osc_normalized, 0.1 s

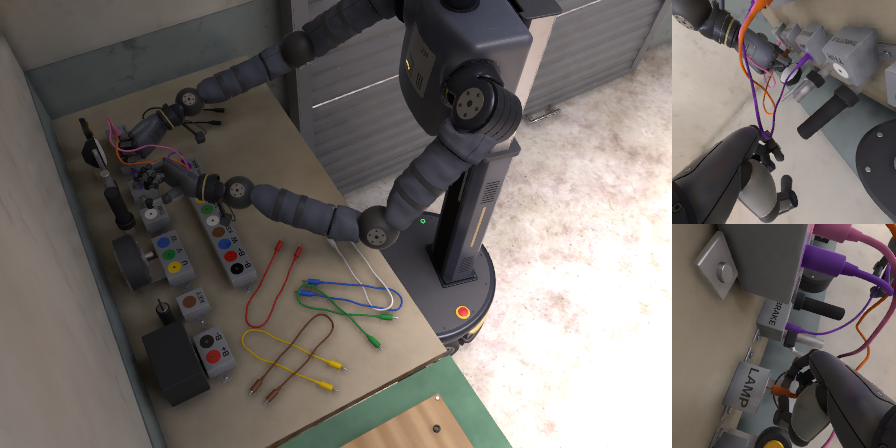R 831 -185 67, 89 -27 -37, 33 94 10, 1, tips 17 34 106, 20 56 108, 7 46 62, -10 43 56, -22 42 51. L 775 77 200, 96 27 13, -27 96 0, 11, tips 17 -28 107, 17 -65 108, 7 -43 74, -10 -40 66, -21 -39 59. Base. Camera 567 949 1214, -15 -55 -82, -96 27 0

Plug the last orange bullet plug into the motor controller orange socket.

[0.000, 0.000, 0.000, 0.000, 0.000, 0.000, 1.00, 0.000, 0.007, -0.006, 0.000, -0.006, -0.013, 0.000, 0.000, 0.000, 0.000, 0.000, 0.000, 0.000, 0.000, 0.000, 0.000, 0.000, 0.000, 0.000, 0.000, 0.000, 0.78, 0.000, 0.000, 0.000, 0.000, 0.000, 0.000, 0.000, 0.000, 0.000, 0.000, 0.000, 0.000, 0.000, 0.000, 0.000, 0.000, 0.000, 0.000]
